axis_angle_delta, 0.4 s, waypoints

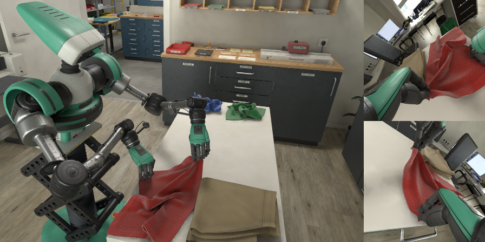R 397 -37 797, 3 0 -100, 93 -38 3, 1, tips 15 36 126, 24 50 125, 4 55 126, -13 47 122, -28 49 109. L 580 31 884, 6 0 -100, -33 94 -2, 0, tips 13 -39 125, 21 -50 126, 4 -51 126, -13 -47 122, -28 -49 109. Base. Camera 801 -826 1520, -28 84 -47, 95 32 2

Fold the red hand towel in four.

right position: 0.0 -0.1 0.1; rotation: -0.68 0.74 -0.02 0.2; gripper: 0.0; thumb: 0.4 3.9 -1.8; index: -0.5 -1.9 -0.9; middle: 0.1 -1.1 -0.5; ring: 0.0 -0.1 0.0; little: 0.0 0.0 0.0
left position: 0.1 0.0 0.0; thumb: 0.7 -3.7 -1.8; index: -0.3 2.0 -0.9; middle: 0.1 1.0 -0.6; ring: 0.0 0.0 0.0; little: 0.0 0.0 0.0
base: 0.0 0.0 0.0
